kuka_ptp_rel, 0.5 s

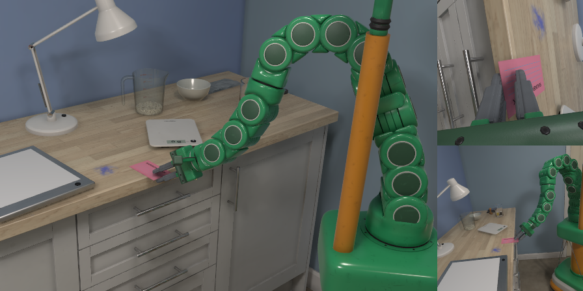R joints -86 9 6 35 16 -16 87, 153 659 8, 24 81 -54, 37 44 82, 17. Camera -1338 377 793, 91 7 -41, 10 -99 5

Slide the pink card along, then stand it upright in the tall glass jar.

PTP_REL {A1 0.76, A2 -1.37, A3 -1.80, A4 -0.99, A5 2.35, A6 2.78, A7 -0.18}
GRIP(0.0)
